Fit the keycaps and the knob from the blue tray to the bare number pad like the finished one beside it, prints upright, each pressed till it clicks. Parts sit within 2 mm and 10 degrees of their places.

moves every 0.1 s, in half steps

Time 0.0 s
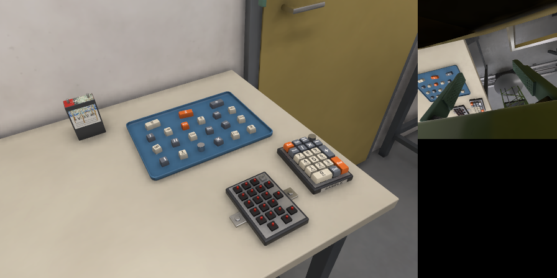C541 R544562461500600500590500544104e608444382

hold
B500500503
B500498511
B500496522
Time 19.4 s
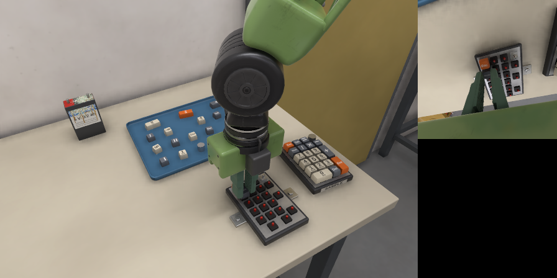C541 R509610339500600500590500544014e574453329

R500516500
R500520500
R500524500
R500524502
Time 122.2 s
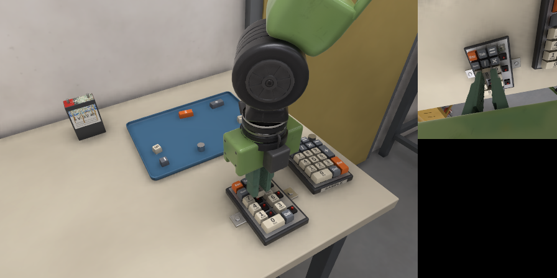C541 R515608337500600499589500545014e579449328

R500518500
R500514500
R500508500
hold
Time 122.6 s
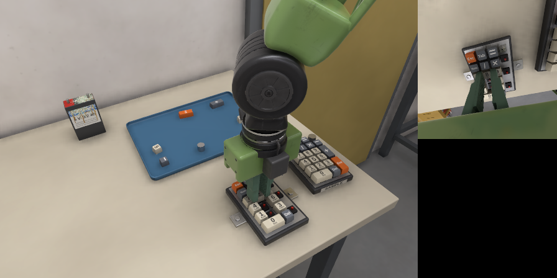C541 R515611337500600500589500545014e577450328

hold
R500500500
R500498500500500500510
R500498500500500500507
hold
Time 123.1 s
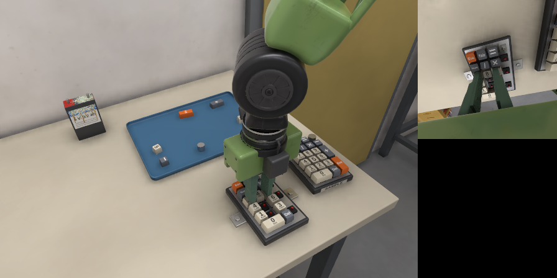C541 R515610337500600500589500545021e578450328

hold
hold
R500496500
R500492500500500500479
hold
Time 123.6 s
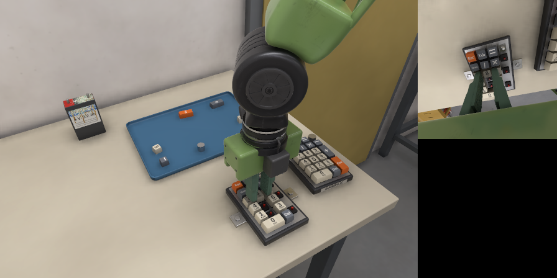C541 R515610337500600500589500545014e578450328

hold
R500500500
R500500500
R500506500
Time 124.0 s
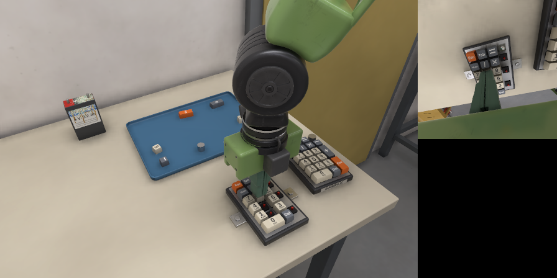C541 R515609337500600500589500545000e578450328

R500512500
R500516500
R500516500
R500520500
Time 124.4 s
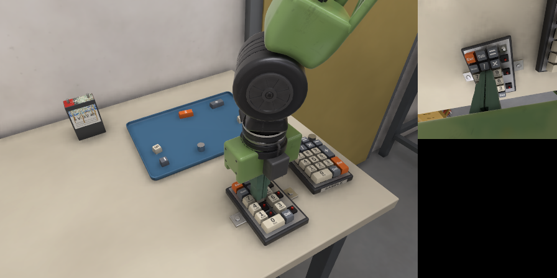C541 R515611337500600500589500545000e577451328

R500524500
R500526500
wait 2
R500506500
R498488502500500498520
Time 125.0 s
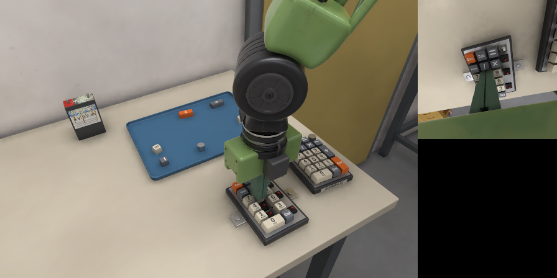C541 R515611337500600500589500545000e577451328

R488478510500510500500
R473474521500522500500
R452486537500538500500
R433496550500552500500
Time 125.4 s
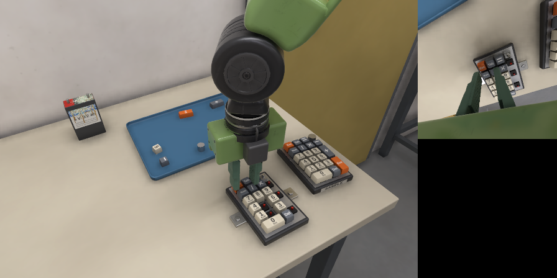C541 R509607342500600500595500530026e577451330

R425500558500558500500
R422500562502562500500
R422500562502562500500
R418502561500562502500
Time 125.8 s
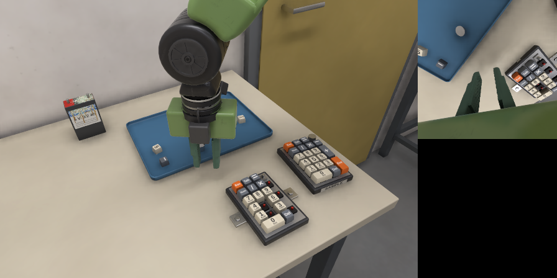C541 R491607356501600500598499479026e568458338

R420500562500562502500
R420502562500562500500
R421504560502562500500
R425510560502562500500
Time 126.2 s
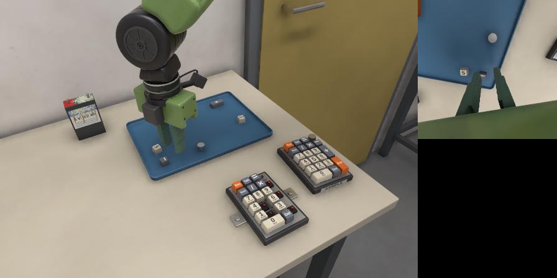C541 R473608370501600500578499437026e559467345

R437516549502550502500
R454520536500536502500
R473516521500522500500
R485514511502512500500
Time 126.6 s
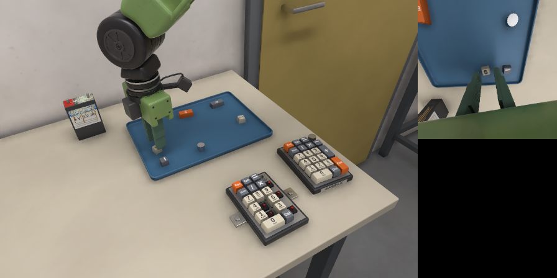C541 R465611377501600500560499420026e551476351

R493508503
R498502500
hold
hold
hold
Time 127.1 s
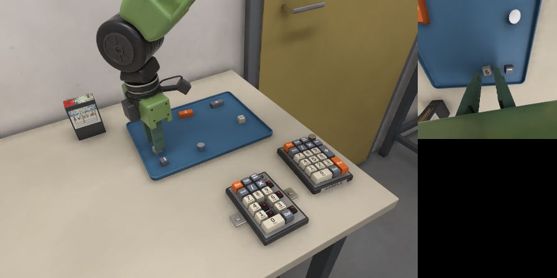C541 R464612377500600500559500419026e551476351

R500512500
R500522502
R500518502
R500506500500500500474
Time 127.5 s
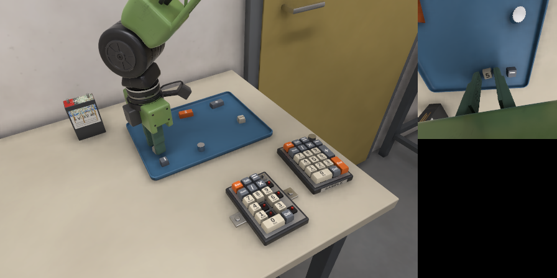C541 R464615377500600500559500420026e549478351

hold
hold
hold
hold
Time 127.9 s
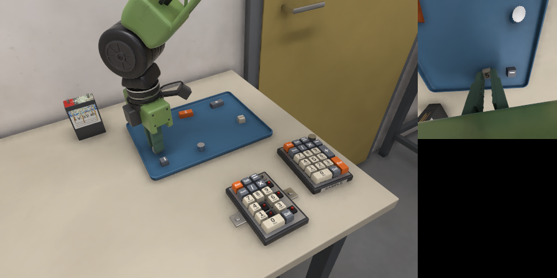C541 R464615377500600500559500420014e549478351

hold
R500498500
R500492500
R502482498
R515472489500490500500
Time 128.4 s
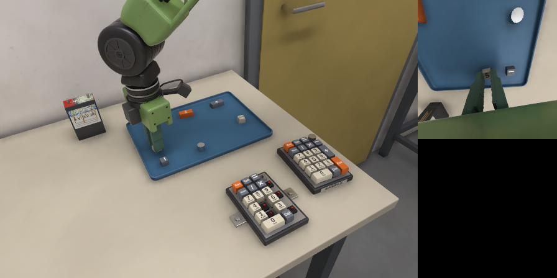C541 R464613377500600500559500420014e550477351

R529466477500478500500
R549464459500462500500
R566470444498450500500
R578480434498442500500
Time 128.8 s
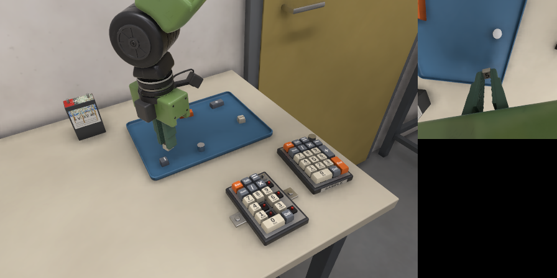C541 R474606369500600500578500438014e559467345

R583492433500438500500
R583498433500438500500
R583500433500438498500
R583500431498438498500
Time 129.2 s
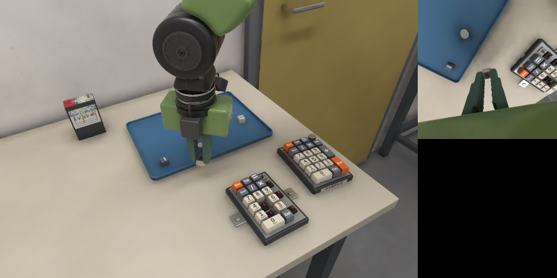C541 R492605354499600500598501480014e569457337

R581500431498438498500
R583500433500438500500
R580504435500438500500
R566506446500450498500
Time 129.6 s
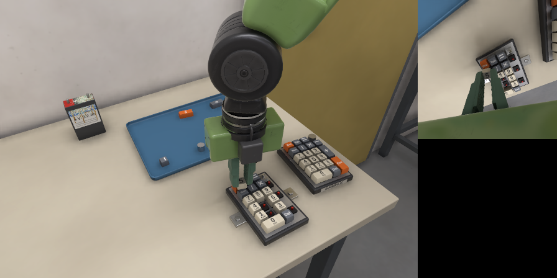C541 R510606339499600500596501527014e578450329

R547508460498464498500
R527508477498478498500
R516506489500488500500
R505506495500496500500
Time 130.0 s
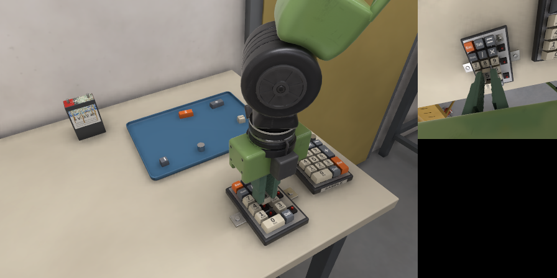C541 R517607333500600500589500545014e581448325

hold
hold
hold
hold
R500506500
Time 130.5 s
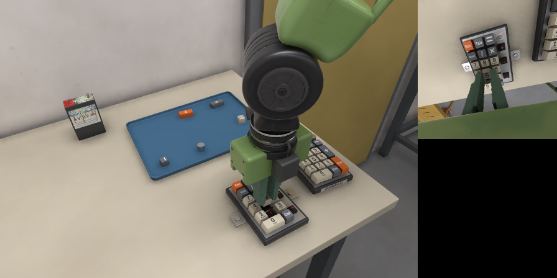C541 R517608333500600500589500545014e581448325

R500512500
R500514500
R500510500
R500508500
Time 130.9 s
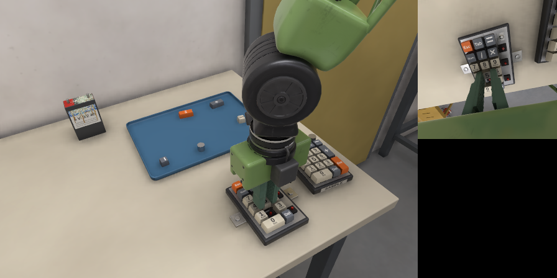C541 R517610333500600500589500545014e579449326

R500506500
R500504500
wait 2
R500500500
R500498500500500500510
R500498500500500500507
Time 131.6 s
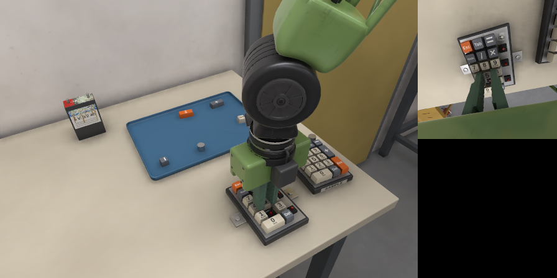C541 R517611333500600500589500545014e578449326

hold
hold
hold
R500496500
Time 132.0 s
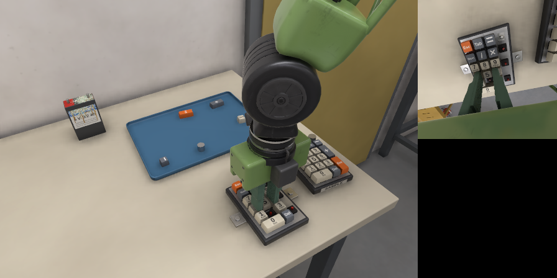C541 R517610333500600500589500545021e578449326

R500492500500500500479
hold
R500498500
hold
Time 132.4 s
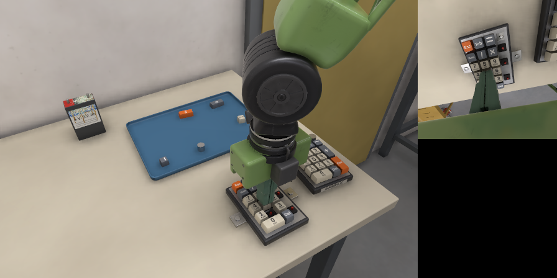C541 R517609333500600500589500545000e579449326

hold
R500506500
R500512500
R500516500
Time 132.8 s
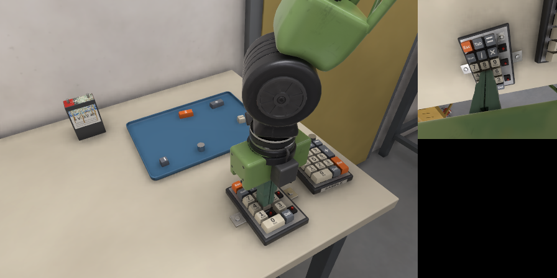C541 R517611333500600500589500545000e578449326

R500516500
R500520500
R500526500
R500526500
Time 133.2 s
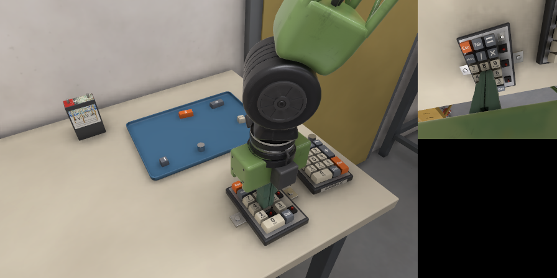C541 R517611333499600500589500545000e577450326

hold
hold
R500506500
R499488504500502498520
R498478518500512500500
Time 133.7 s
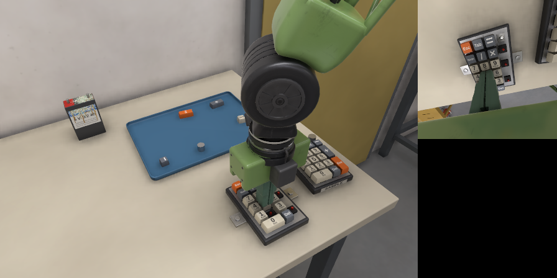C541 R517610334500600500590500543004e578450326

R499474536500526500500
R497484565500548500500
R495496587500566500500
R494500601500576500500
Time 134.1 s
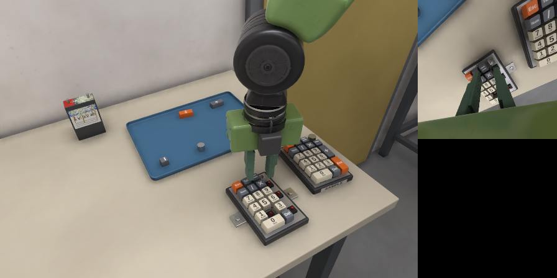C541 R516607349500600500600500505026e581449333

R494500603500578500500
R493500605500580500500
R493502607502580500500
R493500607502580500500
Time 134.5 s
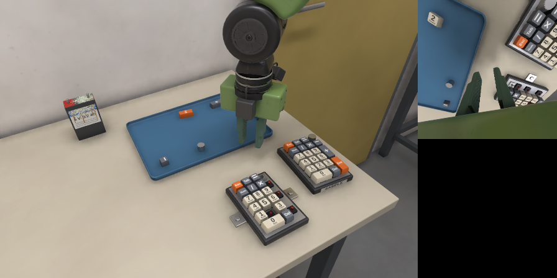C541 R515607372500600500585500448026e580451346

R495500605502580500500
R495504605500578500500
R494510601500576500500
R493516584502564500500
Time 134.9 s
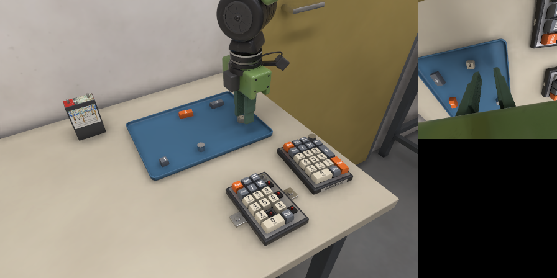C541 R514609394500600499542499409026e580455360

R496518562502546500500
R499518536502528500500
R498516520500514500500
R499506506500506500500
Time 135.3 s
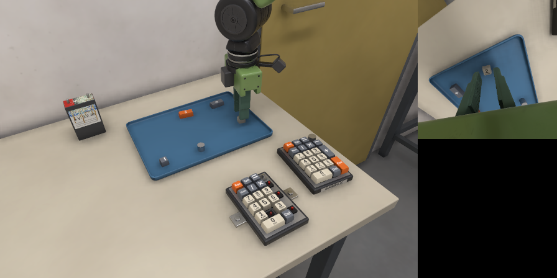C541 R513612401500600499525499403026e578459366

hold
hold
hold
hold
R500514500
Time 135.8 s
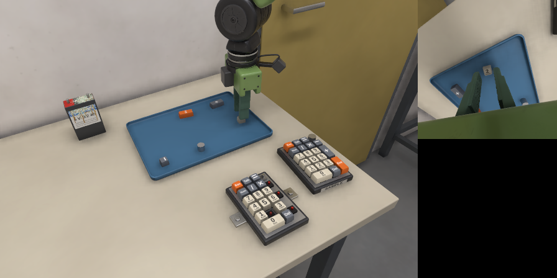C541 R514612401500600500524500403026e578459366

R500524500
R500520500
R502506498500500500474
R500500500
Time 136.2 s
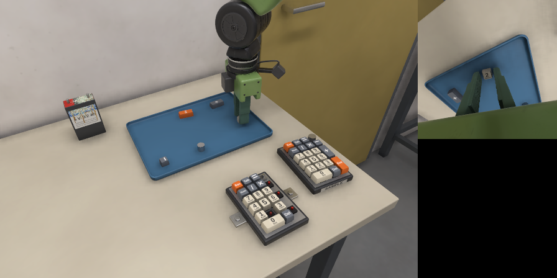C541 R514615401500600500524500403026e576461367

hold
R500500500
hold
hold
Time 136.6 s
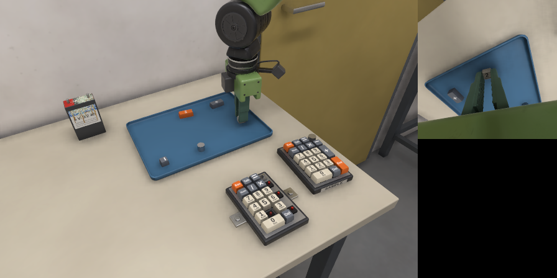C541 R514615401500600500524500403014e576461367

R500498500
R500492500
R500482498500498500500
R501472484500490500500
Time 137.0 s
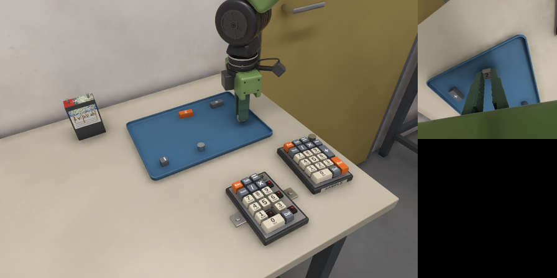C541 R514613401500600500525500403014e577460366

R502466468500476500500
R504466442500458500500
R506468420500444500500
R508480408500436500500
